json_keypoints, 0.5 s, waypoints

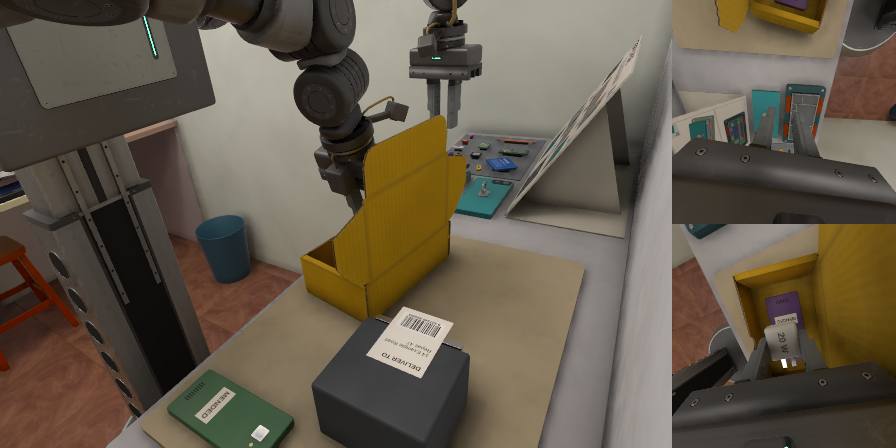R 477 128 111, 5 26 -97, 98 -17 1, 39. L 498 360 194, 0 -1 -100, -98 18 0, 24. Base. Camera 759 -339 404, -53 70 -48, 83 55 -11
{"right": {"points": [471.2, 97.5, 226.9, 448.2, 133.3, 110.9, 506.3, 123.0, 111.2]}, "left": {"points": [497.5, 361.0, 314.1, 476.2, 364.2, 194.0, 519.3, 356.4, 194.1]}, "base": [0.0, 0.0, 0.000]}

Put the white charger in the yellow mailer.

{"right": {"points": [472.5, 95.9, 205.5, 453.3, 131.1, 89.6, 503.7, 122.3, 89.9]}, "left": {"points": [497.5, 360.1, 313.7, 476.1, 363.6, 193.7, 519.2, 355.8, 193.8]}}
